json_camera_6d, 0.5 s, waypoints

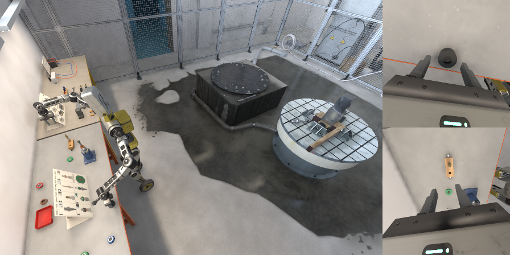R -1335 -43 1692, -1 69 73, 83 -40 39, 44. L -677 628 1479, -1 69 73, -45 -65 61, 73. Base. Camera 1570, 1 -68 -73
{"right": {"position": [-1.335, -0.043, 1.692], "rotation": [-0.553, -0.609, 0.568, 0.833, -0.395, 0.387], "gripper": 0.044}, "left": {"position": [-0.677, 0.628, 1.479], "rotation": [-0.891, 0.322, -0.319, -0.453, -0.653, 0.607], "gripper": 0.073}, "base": [0.000, 0.000, 0.000]}

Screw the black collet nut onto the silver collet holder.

{"right": {"position": [-1.335, -0.043, 1.691], "rotation": [-0.553, -0.610, 0.568, 0.833, -0.396, 0.386], "gripper": 0.044}, "left": {"position": [-0.679, 0.640, 1.496], "rotation": [-0.892, 0.326, -0.314, -0.452, -0.655, 0.605], "gripper": 0.073}, "base": [0.000, 0.000, 0.000]}
